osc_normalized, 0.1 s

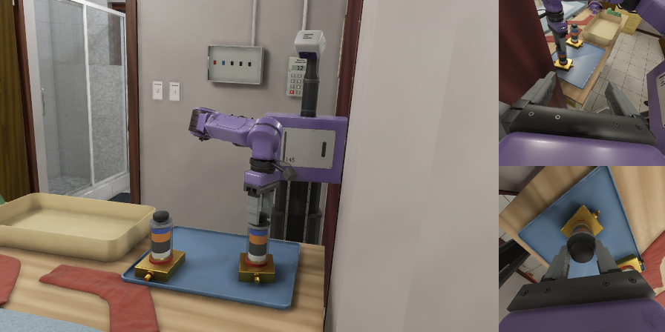R 604 -156 171, 0 0 -100, 86 -51 0, 48. L 392 130 338, 26 -83 -49, -97 -24 -9, 94. Base. Camera 1495 -147 521, -97 -5 -24, -6 100 5

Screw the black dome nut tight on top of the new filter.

[0.000, 0.000, 0.000, 0.000, 0.000, 0.000, -0.03, 0.000, 0.000, 0.000, 0.000, 0.000, 0.000, -1.00, 0.000, 0.000, 0.000]
